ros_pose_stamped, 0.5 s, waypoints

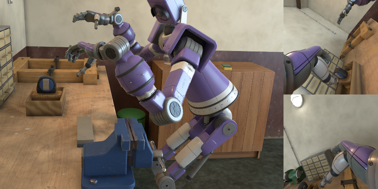R 500 -240 312, 37 86 -35, 89 -22 41, 96, tips 15 -12 123, 21 106 124, 4 106 125, -13 107 122. L 532 259 187, 60 -30 -74, -32 76 -57, 57, tips 15 -9 125, 21 -80 125, 4 -83 125, -13 -86 122. Camera 484 1456 438, -16 -94 -29, -99 16 5
right_pose: {position: {x: 0.4997, y: -0.2403, z: 0.3121}, orientation: {x: -0.569, y: -0.591, z: -0.535, w: 0.200}}
right_gripper: {position: 0.0960}
right_thumb: {thumb_x: 0.0149, thumb_y: -0.0120, thumb_z: 0.1231}
right_index: {index_x: 0.0211, index_y: 0.1056, index_z: 0.1242}
right_middle: {middle_x: 0.0039, middle_y: 0.1063, middle_z: 0.1253}
right_ring: {ring_x: -0.0126, ring_y: 0.1067, ring_z: 0.1216}
left_pose: {position: {x: 0.5320, y: 0.2587, z: 0.1866}, orientation: {x: -0.250, y: 0.900, z: -0.241, w: 0.264}}
left_gripper: {position: 0.0571}
left_thumb: {thumb_x: 0.0154, thumb_y: -0.0093, thumb_z: 0.1250}
left_index: {index_x: 0.0209, index_y: -0.0798, index_z: 0.1251}
left_middle: {middle_x: 0.0040, middle_y: -0.0828, middle_z: 0.1249}
left_ring: {ring_x: -0.0125, ring_y: -0.0859, ring_z: 0.1217}

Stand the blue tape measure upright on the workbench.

right_pose: {position: {x: 0.4996, y: -0.2404, z: 0.3122}, orientation: {x: -0.569, y: -0.592, z: -0.535, w: 0.200}}
left_pose: {position: {x: 0.5822, y: 0.2100, z: 0.1681}, orientation: {x: -0.007, y: 0.927, z: -0.041, w: 0.374}}
left_gripper: {position: 0.0621}
left_thumb: {thumb_x: 0.0146, thumb_y: -0.0084, thumb_z: 0.1239}
left_index: {index_x: 0.0209, index_y: -0.0855, index_z: 0.1251}
left_middle: {middle_x: 0.0040, middle_y: -0.0856, middle_z: 0.1251}
left_ring: {ring_x: -0.0126, ring_y: -0.0857, ring_z: 0.1217}
